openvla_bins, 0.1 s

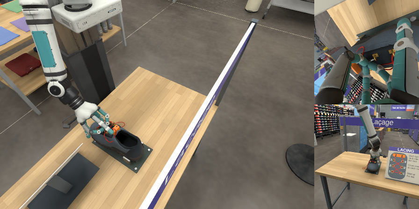R -237 112 787, 58 72 39, 41 -66 63, 2, tips 0 -8 134, 101 -33 139, 6 8 135, -6 6 134, -101 -33 139. Base. Camera 849, 0 -61 -80

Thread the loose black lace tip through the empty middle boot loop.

128 128 129 125 125 125 0 128 128 128 128 128 128 128 128 128 128 128 128 128 128 128 128 128 128
